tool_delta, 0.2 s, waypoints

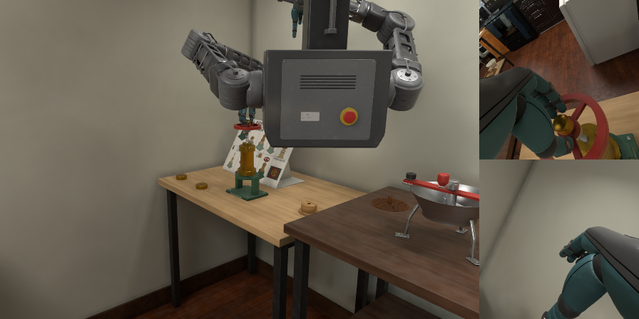R 229 -130 1642, 0 85 52, 20 -51 84, 96, tips 15 -12 123, 21 106 124, 4 106 125, -13 107 122. L 34 243 1582, 0 100 0, 53 0 85, 36, tips 15 -21 124, 24 -72 125, 6 -72 125, -10 -41 66. Base. Camera 564, 0 25 97, 100 0 0

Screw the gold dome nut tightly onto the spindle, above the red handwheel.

R500500500t500500500i500500500r500500500 L501500500500500448501t500500500i500500500m500500500r500500500 B500500500
